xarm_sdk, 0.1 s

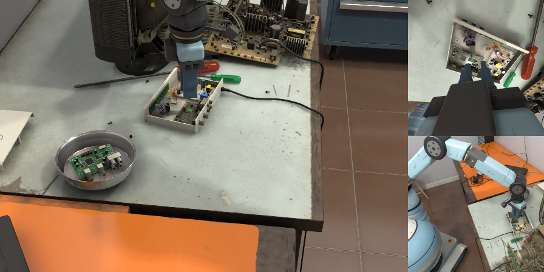R 347 -793 820, -1 0 -100, -44 -90 0, 23. Camera 985 89 1547, -48 -62 -62, -79 61 0
arm.set_servo_cartesian([346.7, -793.4, 820.3, 179.8, 0.2, -26.4])
arm.set_gripper_position(209)

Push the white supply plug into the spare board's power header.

arm.set_servo_cartesian([355.2, -803.4, 819.8, 180.0, 0.0, -6.2])
arm.set_gripper_position(196)
